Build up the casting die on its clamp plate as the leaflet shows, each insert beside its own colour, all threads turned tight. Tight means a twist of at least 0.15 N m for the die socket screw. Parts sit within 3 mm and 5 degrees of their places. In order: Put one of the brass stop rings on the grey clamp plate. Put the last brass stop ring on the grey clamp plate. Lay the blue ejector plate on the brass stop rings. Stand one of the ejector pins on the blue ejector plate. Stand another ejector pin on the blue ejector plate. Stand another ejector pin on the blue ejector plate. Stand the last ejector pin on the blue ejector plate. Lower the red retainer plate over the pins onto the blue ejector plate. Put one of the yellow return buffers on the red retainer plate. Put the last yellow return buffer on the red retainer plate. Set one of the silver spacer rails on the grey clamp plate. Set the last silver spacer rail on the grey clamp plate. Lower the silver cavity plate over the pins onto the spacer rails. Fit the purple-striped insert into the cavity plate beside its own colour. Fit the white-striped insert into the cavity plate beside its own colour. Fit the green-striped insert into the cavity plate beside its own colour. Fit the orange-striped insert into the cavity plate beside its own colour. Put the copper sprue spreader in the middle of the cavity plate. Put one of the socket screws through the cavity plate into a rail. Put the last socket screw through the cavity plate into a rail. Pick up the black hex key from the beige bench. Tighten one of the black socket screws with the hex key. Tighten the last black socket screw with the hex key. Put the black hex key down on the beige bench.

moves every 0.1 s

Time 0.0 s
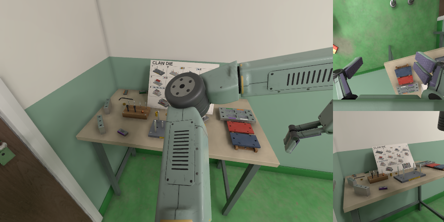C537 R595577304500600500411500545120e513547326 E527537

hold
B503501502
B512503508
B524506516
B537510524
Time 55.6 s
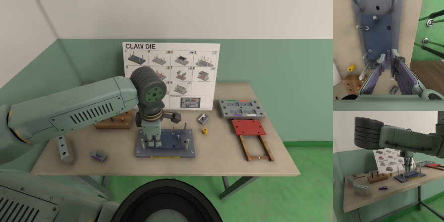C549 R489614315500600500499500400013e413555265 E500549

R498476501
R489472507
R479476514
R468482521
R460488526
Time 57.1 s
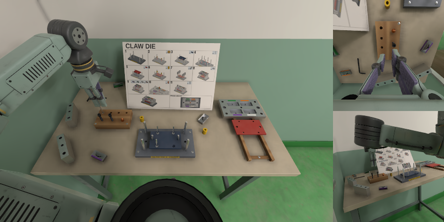C549 R433601353501600499499499400017e413554266 E500549

R473514518
R485516510
R495511505
R499504502
hold
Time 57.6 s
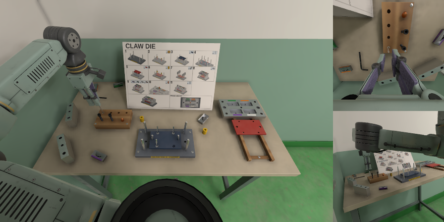C549 R425606358501600499499499400017e414558269 E500549

hold
hold
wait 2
R501510500500500501500
R501519500
R500521500
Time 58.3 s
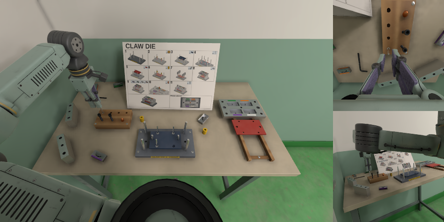C549 R425610358500600500499500400017e413559269 E500549

R499518500
R500510499
hold
R500500500
hold
R500500501500500500483
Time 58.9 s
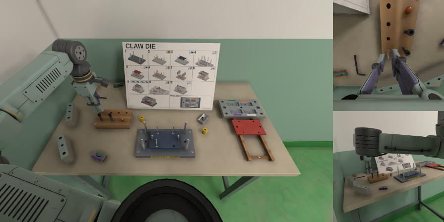C549 R425615358500600500499500400017e413562269 E500549

hold
hold
hold
hold
hold
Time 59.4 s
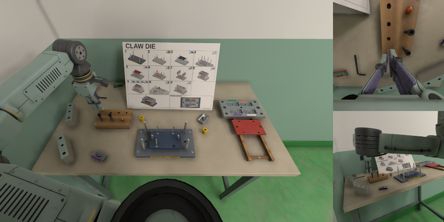C549 R425615358500600500499500400004e413562269 E500549

hold
hold
R500490499
R502479498
R513473493
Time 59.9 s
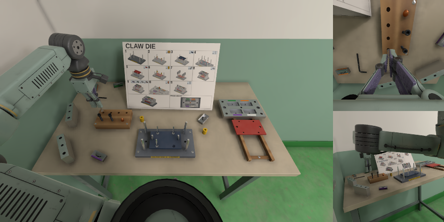C549 R426609357500600500499500400004e413559268 E500549

R526473487
R536477481
R543482476
R548486474
R549490474
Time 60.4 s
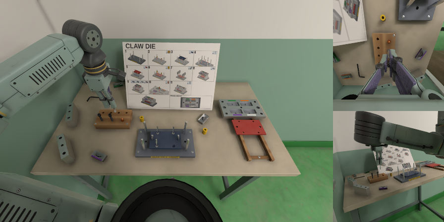C549 R448599345499600500499500400004e414552263 E500549

R548492474
R548493474
R548493475
R549493475
R550493474
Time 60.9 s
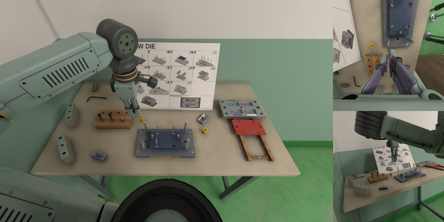C549 R474595331499600500499500400004e416546263 E500549

R550493473
R549495474
R550497475e508497526
R546501476e508500529
R539506479e509503530
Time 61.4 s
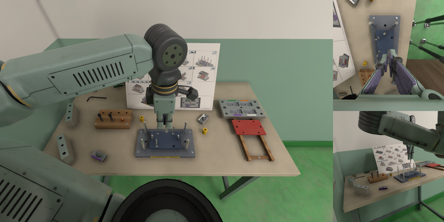C549 R500594317499600500499500400004e420540273 E500549

R525514487e504514527
R513522494e500518518
R504528499
R501529500
R500528500
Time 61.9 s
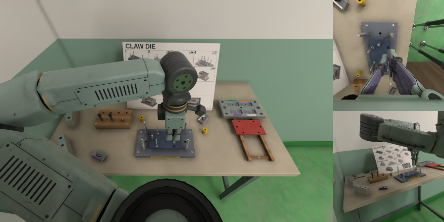C549 R505607315499600499499499400004e421547282 E500549

R500524500
R500514500
hold
hold
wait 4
R500501500
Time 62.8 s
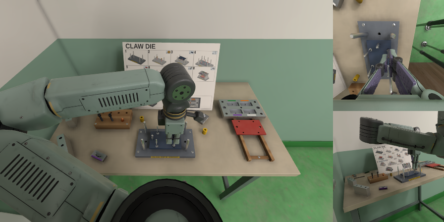C549 R505612315500600500499500400004e420550283 E500549

R500502501
R500504501
R500506500
R500505500
hold
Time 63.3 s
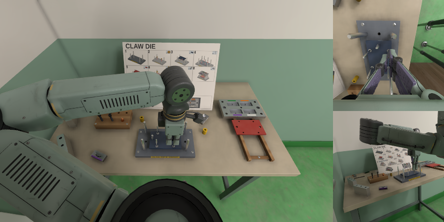C549 R505614315500600500499500400004e420551283 E500549

hold
hold
R500500500500501500510
R500500500500501500507
hold
hold
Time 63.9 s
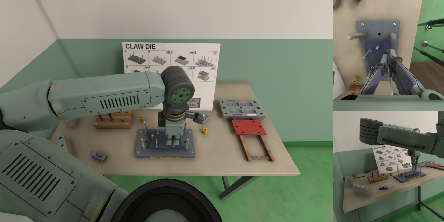C549 R505614315500600500498500400004e420551283 E500549

hold
hold
hold
hold
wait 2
R500488500500500500540
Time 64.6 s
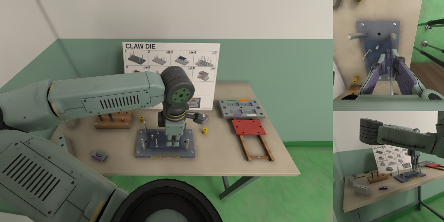C549 R505614315500600500498500400013e420551283 E500549

R502477500500500500540
R512475503500499500540
R524480507500500500540
R536489510500500500540
R545496512500500500540e535499551
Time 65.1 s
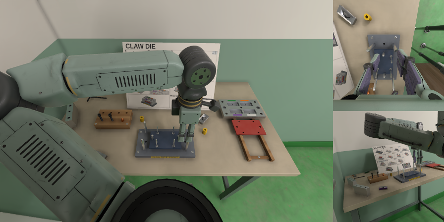C549 R517604318499600500499500400049e428543292 E500549

R549501513500500500536e539504553
R550505514e543501546
R551507514e545510546
R550508513e545513541
R550509513e547506533
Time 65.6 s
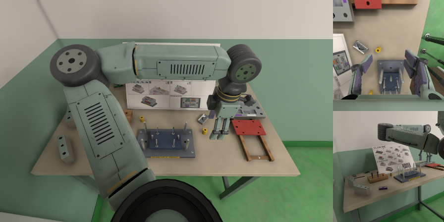C549 R545607325499600499499499400081e453547319 E500549

R549509513
R549508514
R549509514
R548511514
R548512514
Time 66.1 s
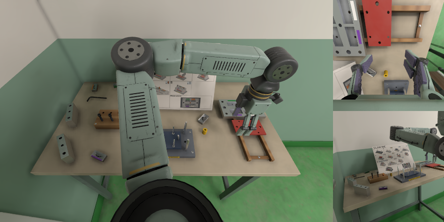C549 R572612333499600499499499400081e480548331 E500549

R547514514
R542517512
R528519508
R516518505
R506511503
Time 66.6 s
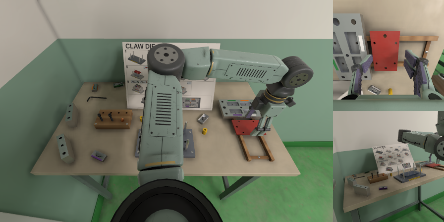C549 R589621337499600499499499400081e499554334 E500549

hold
hold
hold
hold
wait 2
R499508501
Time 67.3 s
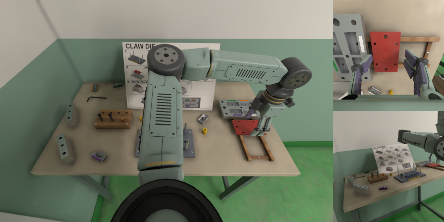C549 R589621337500600500499500400081e499554335 E500549

R499515501500500499500
R500514500
R500509500
R500505498
R500504495
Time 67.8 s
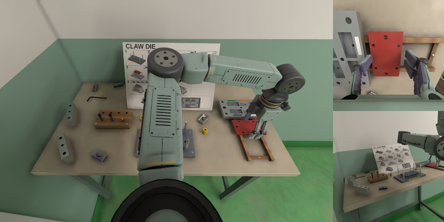C549 R589626337501600501499501400082e498557335 E500549

R500504493
R500503493
R500501495
R499499499
R499496501
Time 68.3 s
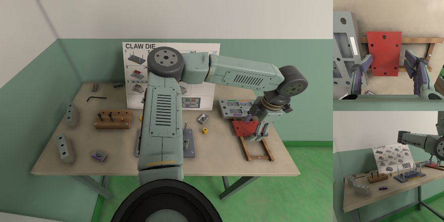C549 R588626335500600501499501400081e498556335 E500549

R500494504
R500495506
R500497507
hold
hold
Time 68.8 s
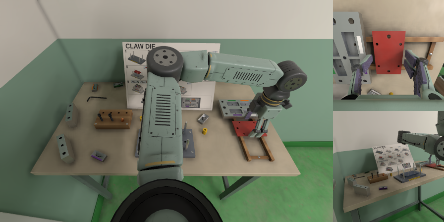C549 R588624337501600500499500400081e498556335 E500549

hold
hold
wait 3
R501505500
R501510500500499501500
R501508500
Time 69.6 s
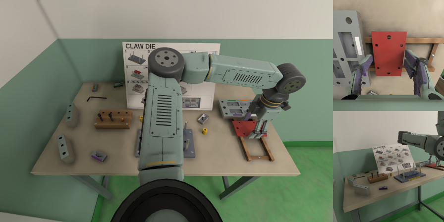C549 R589626337500600500499500400081e499556335 E500549

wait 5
R500500499
hold
hold
hold
R500500500500500500485
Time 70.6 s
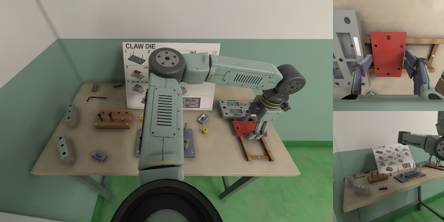C549 R589627337500600500500500400081e499557335 E500549

hold
hold
hold
hold
hold
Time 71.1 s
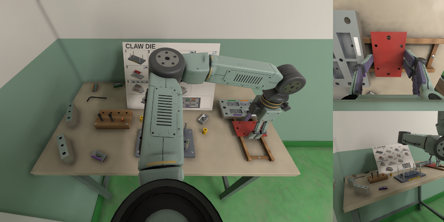C549 R589627337500600500500500400076e499557335 E500549

hold
hold
R500491500
R500481500
R498471500
R494465499
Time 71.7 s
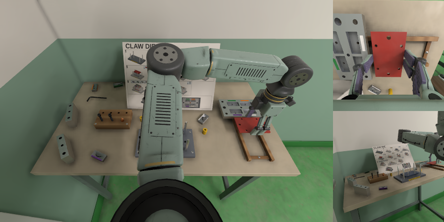C549 R588618337500600500500500400076e498553334 E500549

R479467496
R463474494
R453481493
R449485492
R448490491
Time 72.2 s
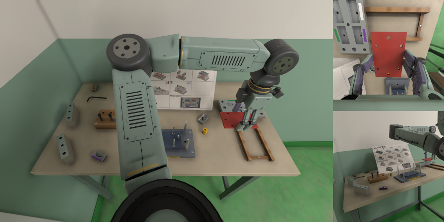C549 R566607333500600500500500400076e478546329 E500549

R447492491
R447494491e449504480
R447494491
R446494491
R446494491
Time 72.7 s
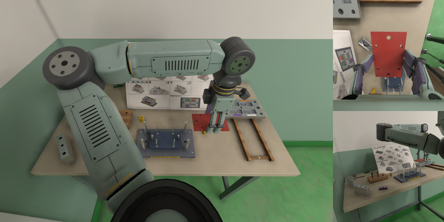C549 R537604328500600500500500400076e450547317 E500549

R446495491
R445495491
R446497491
R448499491500501501500
R452504492
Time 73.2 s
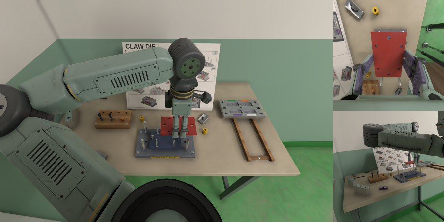C549 R507603324500600501499501400076e426554294 E500549

R461508494
R476513496
R489516498
R498511500
hold
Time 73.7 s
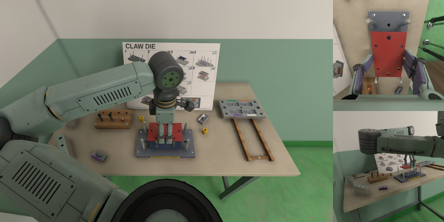C549 R499609322499600500499500400076e418561283 E500549

hold
hold
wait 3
R499503500500499499500
R499507500
R500510500
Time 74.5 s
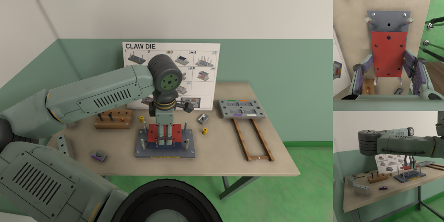C549 R498611322500600500500500400076e418562283 E500549

R501513500
R500519499
R499522500
R500519500
R500512500
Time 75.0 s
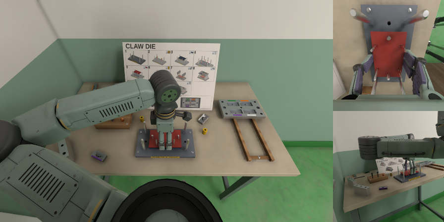C549 R498622322500600500500500400076e417567283 E500549

R500504500
hold
hold
R500501499500500500510
R500501499500500500508
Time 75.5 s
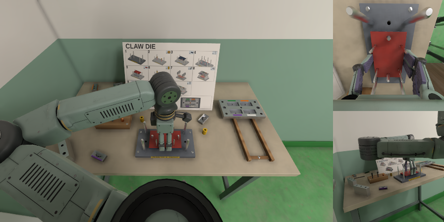C549 R498623322500600500500500400079e417568283 E500549

R500500500
hold
hold
hold
R500492500
R500486500
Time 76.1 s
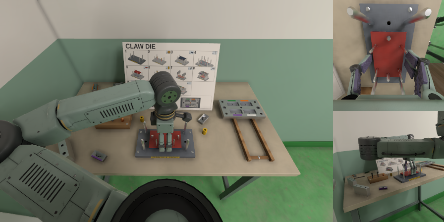C549 R498621322500600500500500400084e417567283 E500549

R500489500
hold
hold
hold
R500488500500500500460
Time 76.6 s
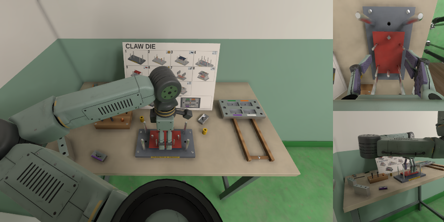C549 R498618322500600500500500400084e417566283 E500549

R501476500500500500460
R508471502500503500460
R518472506500506500460
R532480510499511500460
R542487513499515500467
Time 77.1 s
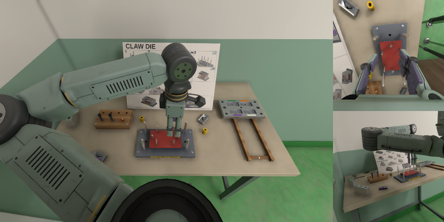C549 R509605325500600499487499401049e423558292 E500549

R547494514500517500500
R548498514501518500500
R548502515501518500500
R546505514500517499500
R539511511500514499500
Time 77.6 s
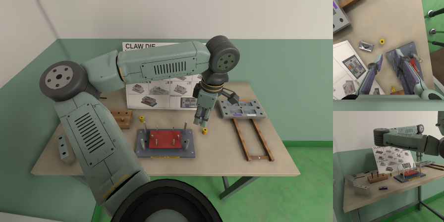C549 R534605333500600499456499410030e444555315 E500549

R530516509501510499500
R517522505501506499500
R506526502
R500526501
R499521500
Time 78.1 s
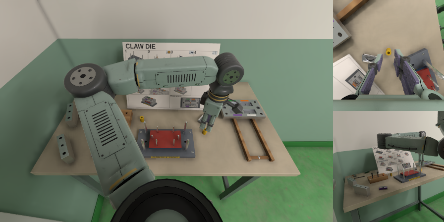C549 R541618335500600500449500414030e451560322 E500549

R500512500500500500500
hold
R500500500
hold
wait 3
R500509500
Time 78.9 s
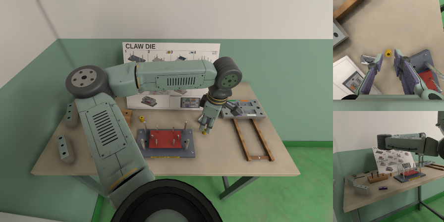C549 R541619335500600500449500414030e451561322 E500549

R500517500
R500519500
R500515500e499510501
R500509500e500508501
R500503500501500500500
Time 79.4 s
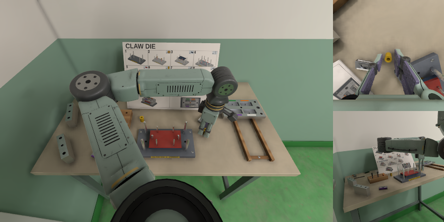C549 R541627335500600500449500414030e451566323 E500549

hold
hold
R500499500500500500482
hold
R500500500
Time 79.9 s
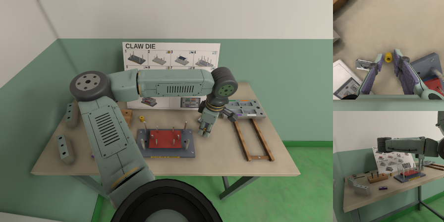C549 R541627335500600501449500414024e451566323 E500549

hold
hold
hold
R500500500500500500495
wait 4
R500490500
R500478500
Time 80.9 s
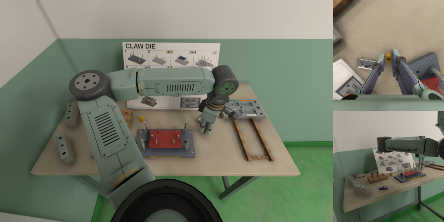C549 R541624335500600501449501414016e451565322 E500549

R500467500
R499461500
R494463498
R486470494
R473479488
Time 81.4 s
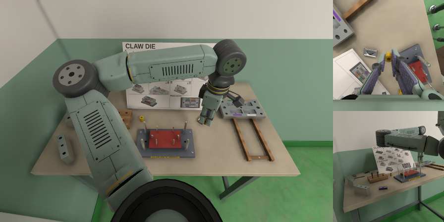C549 R536606333500600501449501414016e449556319 E500549

R462488484
R455494482
R456499481
R461504483
R469510487e474498466
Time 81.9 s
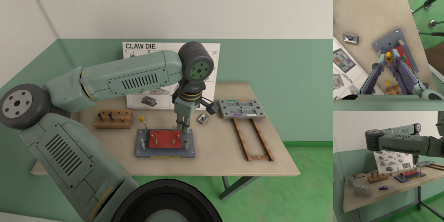C549 R514605324501600501449501414015e429559301 E500549

R482515492e484494476
R493516497
R498511500
hold
hold
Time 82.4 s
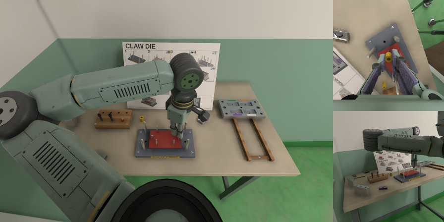C549 R511610322500600501449500414015e425559295 E500549

hold
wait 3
R501503500
R501506499
R500508499
R500508500
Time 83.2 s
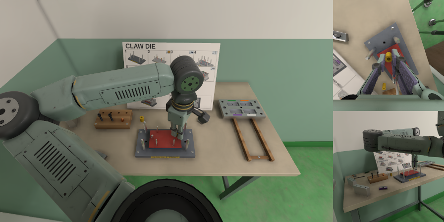C549 R511612322500600500449500414015e425559295 E500549

R500510500
R500512500
R500510500
R500507500
R500504500
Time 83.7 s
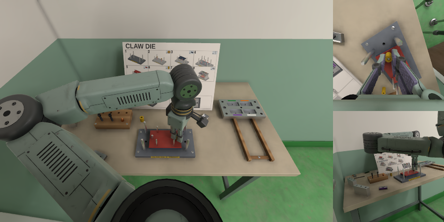C549 R511617322500600501449500414015e424562296 E500549

hold
hold
R500501500500500500510
hold
hold
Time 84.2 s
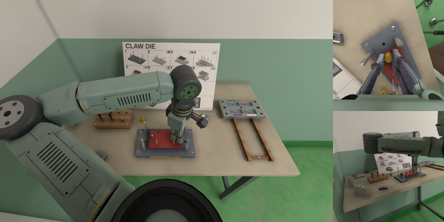C549 R511618322500600501449500414023e424562296 E500549

hold
hold
hold
R500488500500500500504
R499476501
R492473506
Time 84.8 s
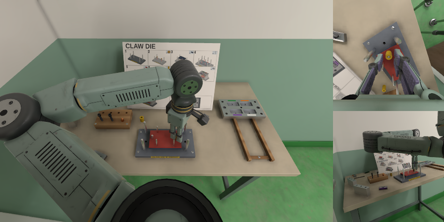C549 R511612322500600501449501414030e425560295 E500549

R482479513
R472488521
R464496527
R460504529
R460508530e491496480
